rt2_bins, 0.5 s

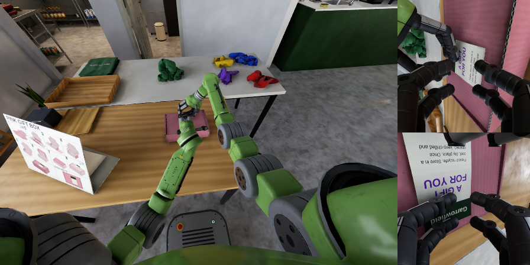R 673 15 899, -1 62 -79, -4 78 62, 16, tips 18 -16 146, 18 16 147, -18 16 147, -18 -15 147. L 576 1 918, 82 4 -57, -57 -4 -82, 25, tips 19 20 146, 18 -20 146, -18 -20 147, -18 20 146. Base. Camera 102 -9 1476, 59 -7 -80, -12 -99 0

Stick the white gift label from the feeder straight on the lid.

0 128 128 128 128 128 128 186 128 130 128 128 128 128 128 128 128 128 127 128 129 127 127 128 128 128 203 128 128 128 128 128 128 128 128 128 128 128 128 128 128 128
